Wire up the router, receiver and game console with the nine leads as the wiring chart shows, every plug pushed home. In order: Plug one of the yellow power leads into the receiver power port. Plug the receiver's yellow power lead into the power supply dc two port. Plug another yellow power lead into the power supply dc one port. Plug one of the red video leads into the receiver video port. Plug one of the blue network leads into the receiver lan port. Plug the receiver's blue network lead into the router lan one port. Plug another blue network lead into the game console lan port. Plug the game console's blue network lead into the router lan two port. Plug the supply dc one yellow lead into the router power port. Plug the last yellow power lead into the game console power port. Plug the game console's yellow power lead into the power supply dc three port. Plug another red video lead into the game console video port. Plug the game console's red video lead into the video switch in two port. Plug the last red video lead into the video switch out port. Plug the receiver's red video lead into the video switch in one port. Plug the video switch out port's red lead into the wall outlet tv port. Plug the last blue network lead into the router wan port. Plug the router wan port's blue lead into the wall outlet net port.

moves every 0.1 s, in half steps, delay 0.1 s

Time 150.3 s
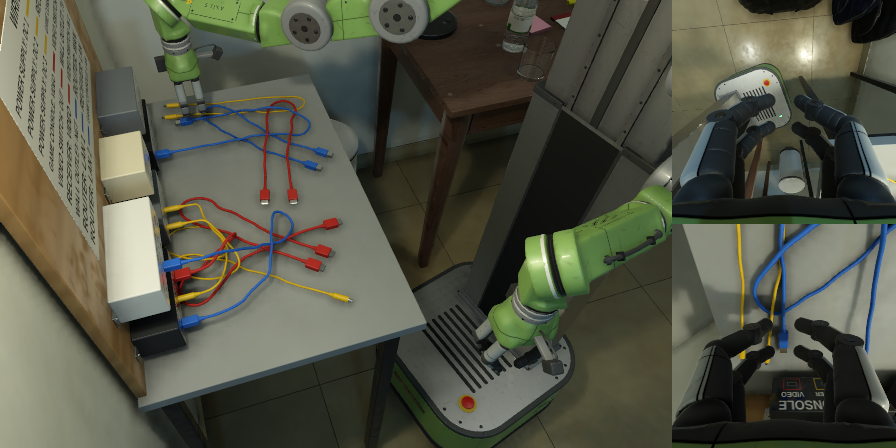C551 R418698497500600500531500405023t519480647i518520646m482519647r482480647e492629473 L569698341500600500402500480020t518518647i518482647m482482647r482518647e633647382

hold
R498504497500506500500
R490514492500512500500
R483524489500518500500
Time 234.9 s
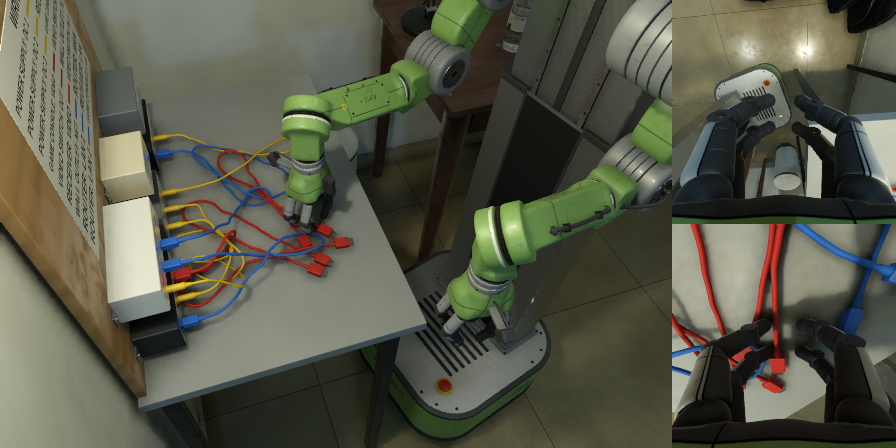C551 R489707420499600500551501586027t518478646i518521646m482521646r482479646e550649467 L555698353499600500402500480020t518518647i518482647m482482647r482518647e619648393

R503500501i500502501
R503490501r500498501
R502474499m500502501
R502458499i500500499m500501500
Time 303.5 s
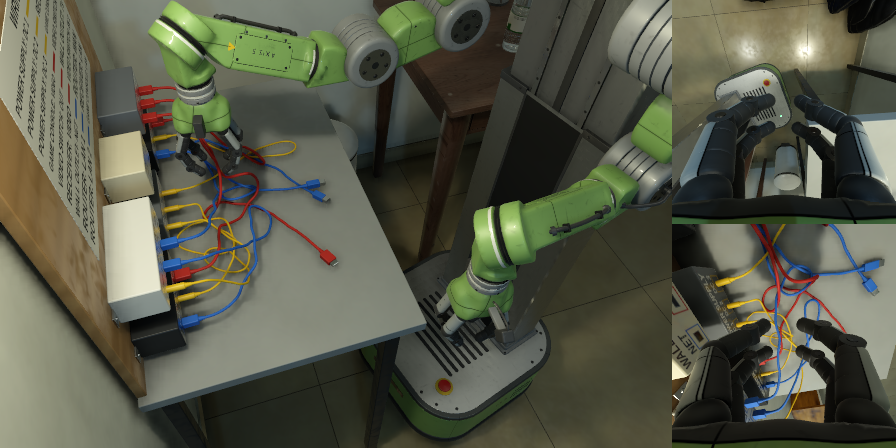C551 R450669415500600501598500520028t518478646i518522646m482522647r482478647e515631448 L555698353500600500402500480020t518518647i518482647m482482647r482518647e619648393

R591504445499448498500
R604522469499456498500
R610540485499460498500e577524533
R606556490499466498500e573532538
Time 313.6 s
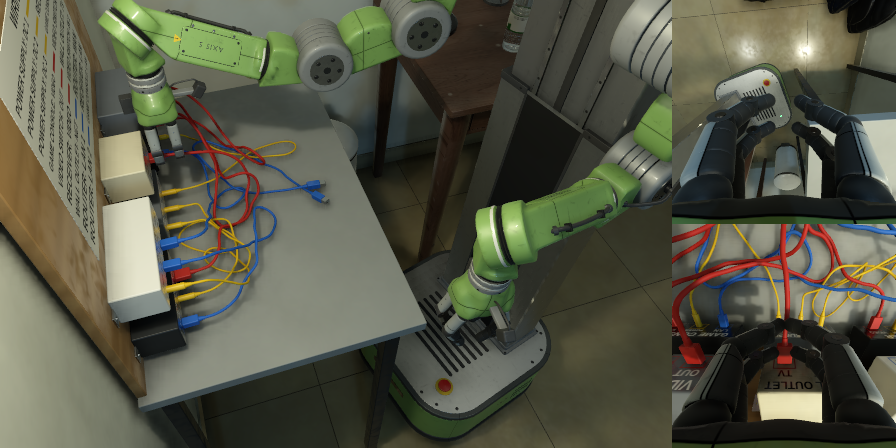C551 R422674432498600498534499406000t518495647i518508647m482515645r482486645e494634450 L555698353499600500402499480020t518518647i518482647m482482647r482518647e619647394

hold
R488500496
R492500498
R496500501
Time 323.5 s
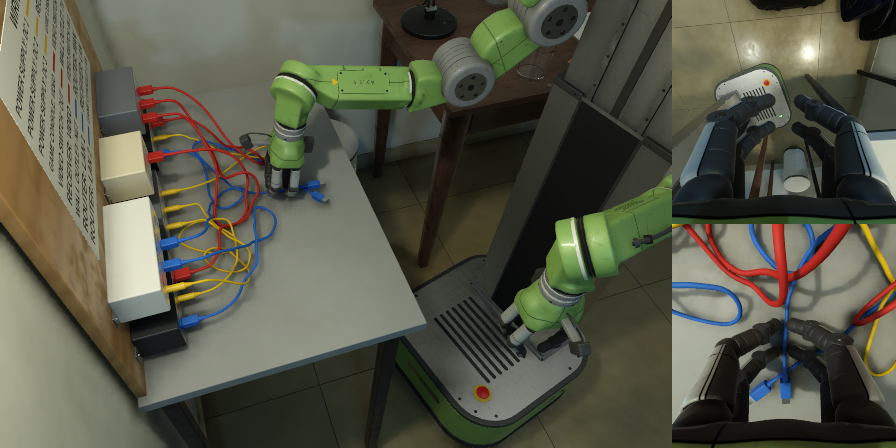C551 R471706439480598496479500598001t518492647i518509647m482511646r482489646e560647456 L580698348499600500402500480020t518518647i518482647m482482647r482518647e644647389

Ri500496500m500496501r500504501
R504506502500498500500t500504499i500495499m500496500r500504500
R508504504500494500500t500506499i500493499m500494499r500506499
R514500510500490500500m500494499r500507499
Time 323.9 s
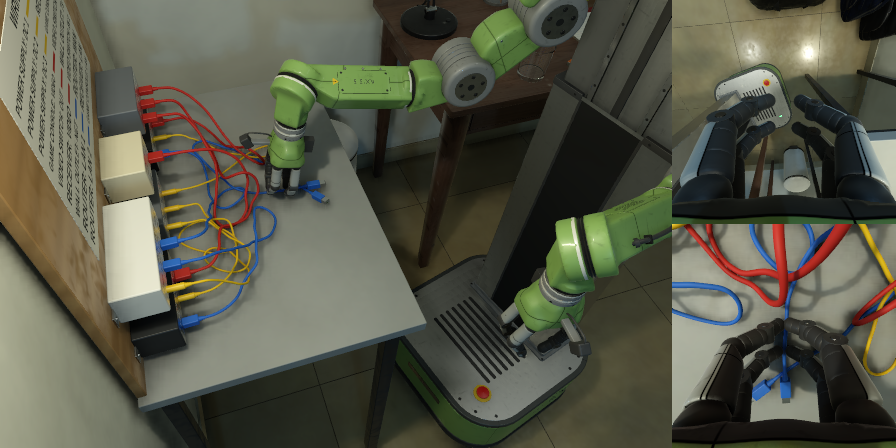C551 R471706439479598495478500598000t518494647i518507647m482509647r482491647e560647456 L580698348499600500402499480020t518518647i518482647m482482647r482518647e644647389

R523496521500480500500i500493499m500494499
R533496531500472500500t500514493i500480490m500482491r500518491
R529498529500474500500t500529481i500460471m500461473r500538473
R520502520500484500500t500541467i500447448m500448450r500552451
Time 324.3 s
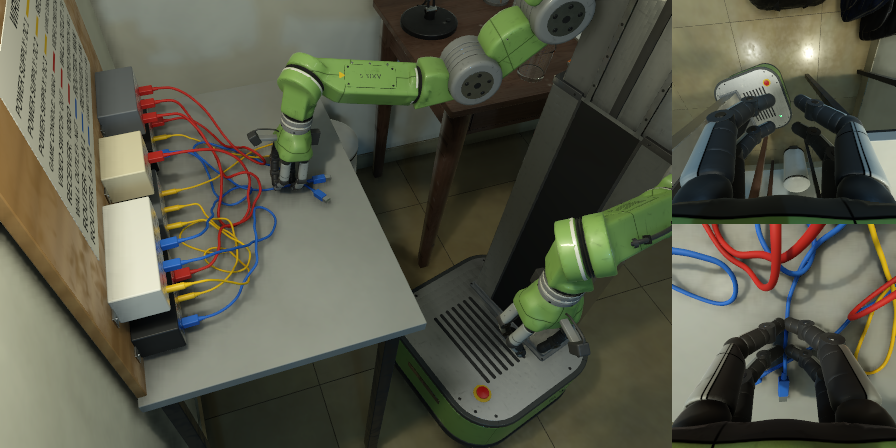C551 R477706444481598492463500593000t518496648i518506648m482508648r482492648e566646458 L579698348500600500402500480020t518518647i518482647m482482647r482518647e644647389

R511502509500492500500t500543462i500445440m500446442r500554443
Rm500449445
Rt501541463m500450447
hold
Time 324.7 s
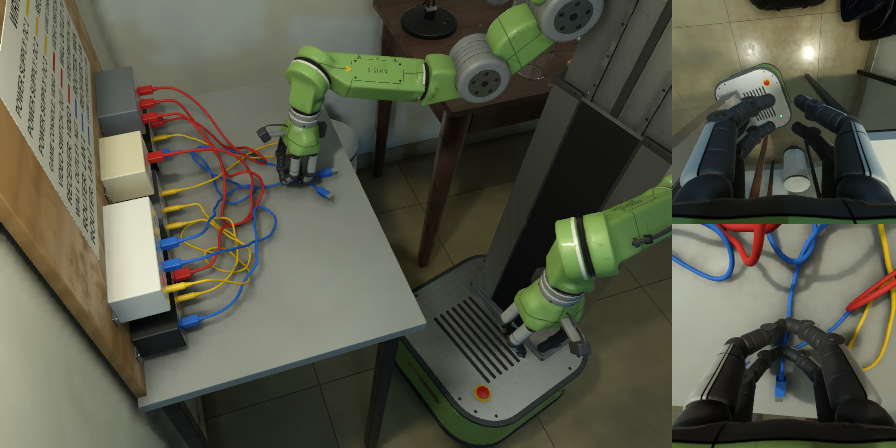C551 R478706446481598491457500590000t518498646i518506648m482503645r482494647e567646458 L580698348499600500402500480020t518518647i518482647m482482647r482518647e644647389

hold
Rt500537469i500448447m500453454r500550450
Rt500518486i500467475m500472479r500531476
Rt500492499i500499495m500503498r500500496
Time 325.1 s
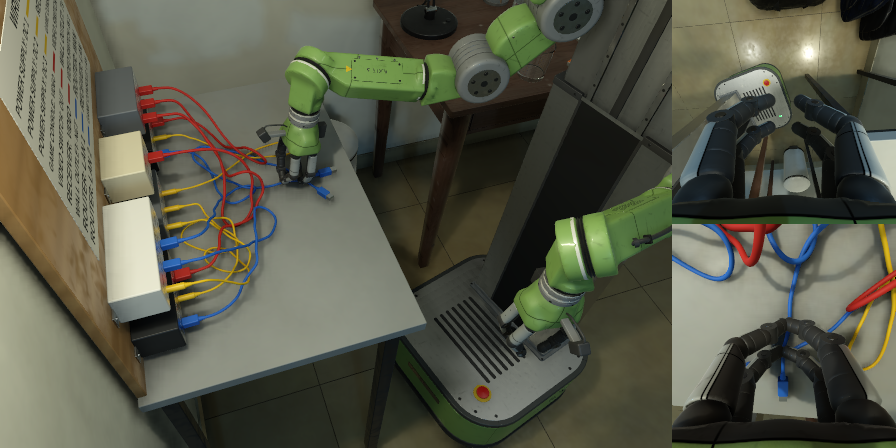C551 R478706446481598491457500591000t518499646i518507648m482503645r482494647e567646458 L580698348499600500402500480020t518518647i518482647m482482647r482518647e644647389

Rt500483501i500513499m500516501r500487499
R500500500m500518502r500485500
Rm500516503r500485502
Rm500513502r500495501
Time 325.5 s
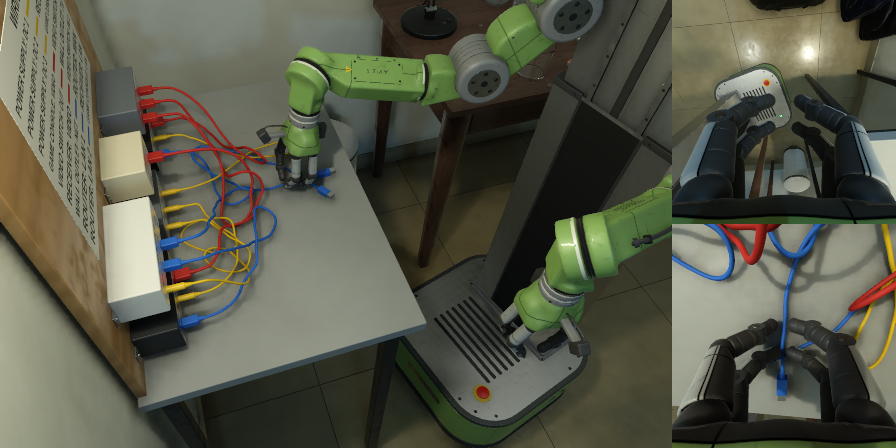C551 R478706446481598491458500591018t518482647i518516646m482514645r482482646e567646458 L580698348499600500402500480020t518518647i518482647m482482647r482518647e644647389

Rm500510502
Rm500509502r500502500
hold
hold
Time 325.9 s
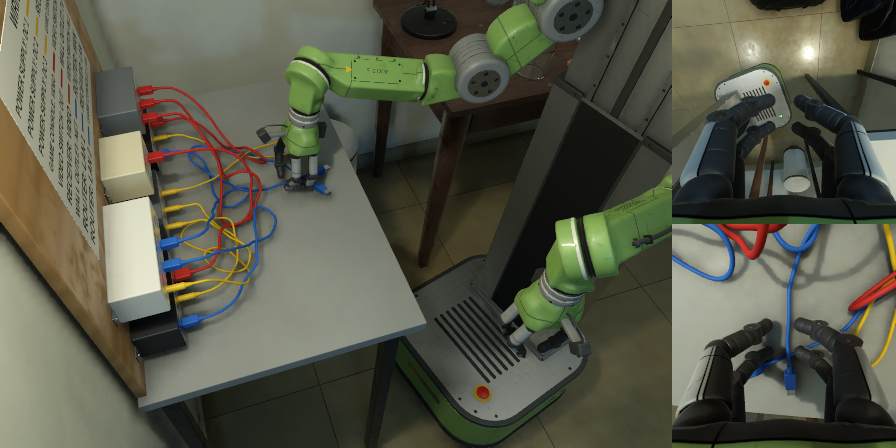C551 R478706446481598491458500591022t518481647i518519647m482521646r482480646e567646458 L580698348499600500402500480020t518518647i518482647m482482647r482518647e644647389

R501500502
R501498502m500505502
R500494500m500504502
R504488502501500497500m500502502
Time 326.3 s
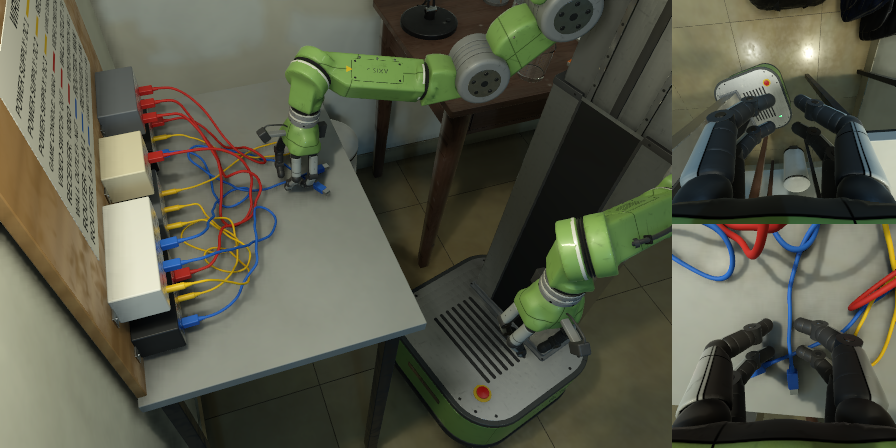C551 R479705446481598491458500591022t518481647i518519647m482523647r482480646e567646458 L580698348499600500402500480020t518518647i518482647m482482647r482518647e644647389

R513478506503500493500m500497500
R526474514507500486500m500495499
R539480519510500479500m500495499e493488500
R542486520512500478500m500497499e493492500
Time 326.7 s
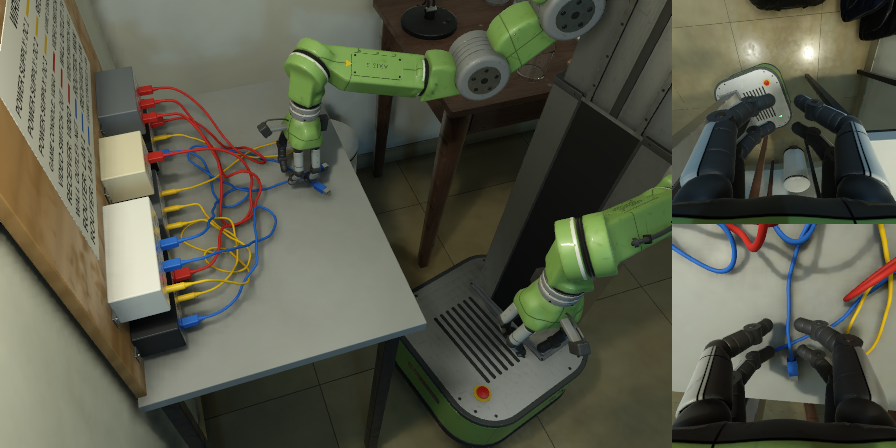C551 R481702447487599494458500591022t518481647i518519647m482523648r482480646e567644458 L579698348500600500402500480020t518518647i518482647m482482647r482518647e644647389

R533492514509500482500e493496500
R520496508504500488500e493496500
Re494500499
R501498502502500499500
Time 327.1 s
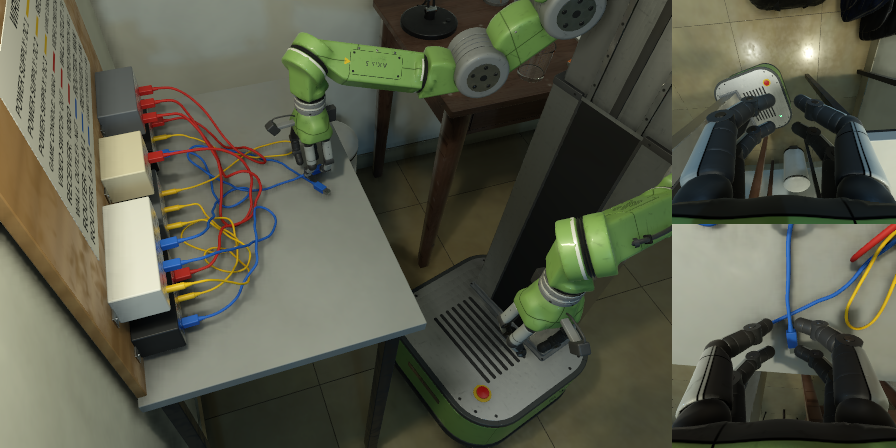C551 R489700451500600499458500591022t518481647i518519647m482520647r482480646e566643458 L579698348499600500402500480020t518518647i518482647m482482647r482518647e644647389

hold
hold
R502500499
R503500501t500497500i500503500m500502500r500498500
R504504507500496500500i500504500m500503500r500497500
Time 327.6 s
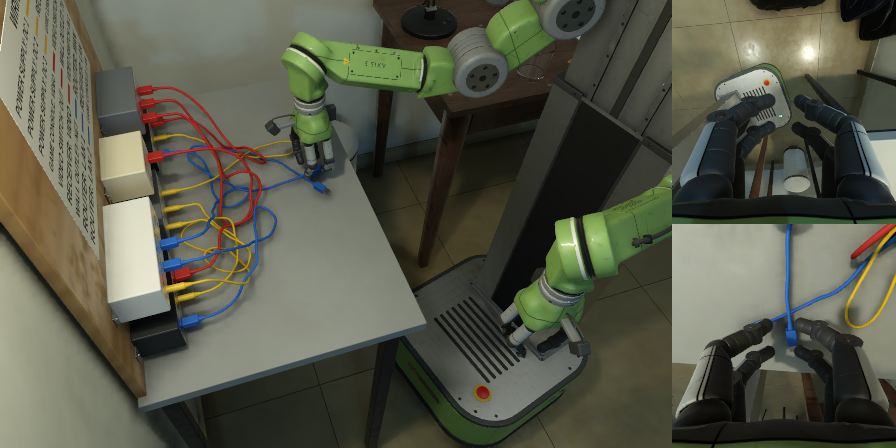C551 R489700451500600500458500591023t518481647i518519647m482520647r482480646e565643458 L579698348499600500402500480020t518518647i518482647m482482647r482518647e644647389

R509510513500490500500t500497500r500497500e508510502 Le500498500
R515518519500486500500
R517524522500486500500
R514526517500490500500
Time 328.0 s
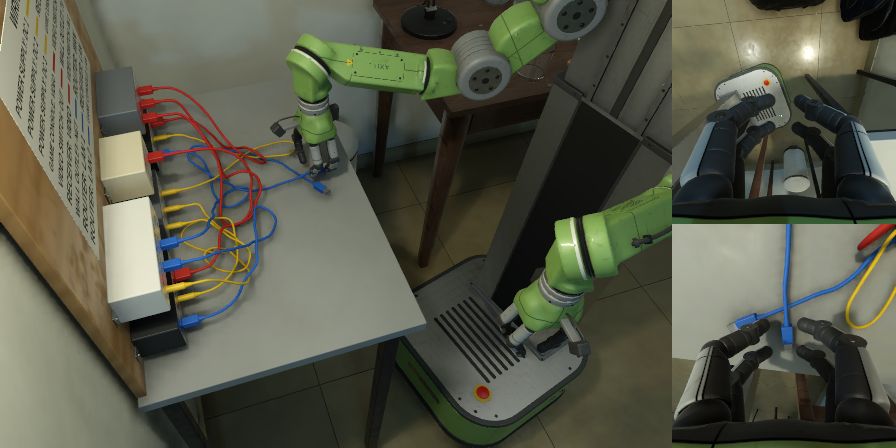C551 R491703454500600500451500587030t518477647i518523647m482523647r482477646e567645458 L579698348499600500402500480020t518518647i518482647m482482647r482518647e644646389

R506526508
R501520502500498500500
R499512498
R492506496
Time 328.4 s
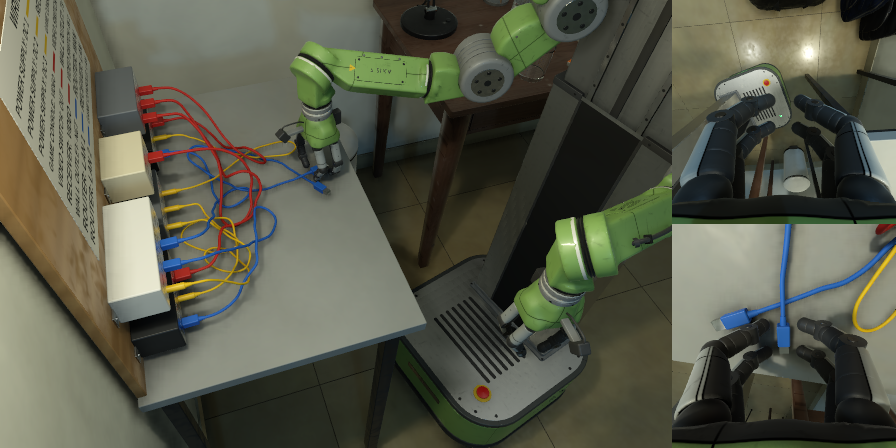C551 R492707456500600500448500585030t518477647i518523646m482522646r482477646e569646458 L580698348499600500402499480020t518518647i518482647m482482647r482518647e644646389

R483506489
R476506485
R473506482
R477506484
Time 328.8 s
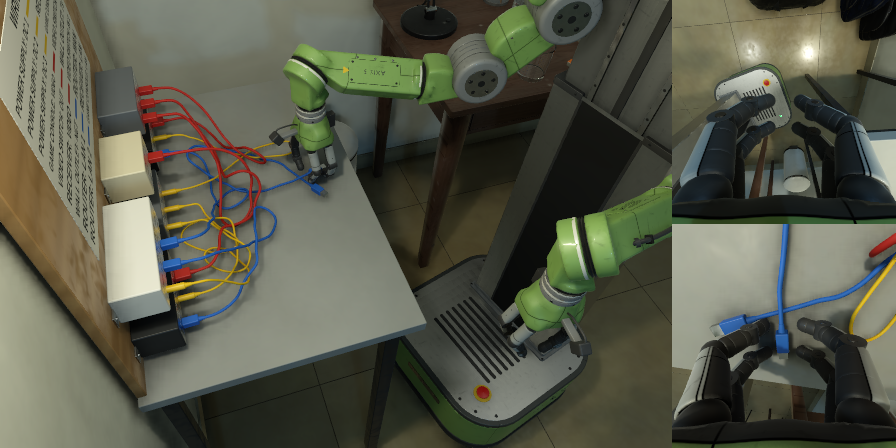C551 R488707454500600500448500585029t518477647i518522646m482522646r482478646e566646458 L580698348499600500402499480020t518518647i518482647m482482647r482518647e644646389

R485506488m500502501r500499501
R492506496t501499500
hold
Ri500501501
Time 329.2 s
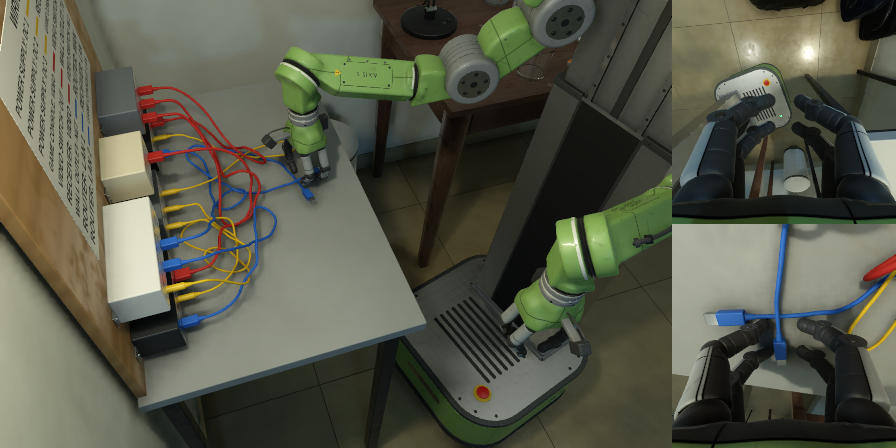C551 R486707452500600500448500585029t519477647i518522646m482522646r482478646e562646457 L580698348499600500402499480020t518518647i518482647m482482647r482518647e644646389

hold
hold
R496504498m500503501r500498501
R492504496i500502501
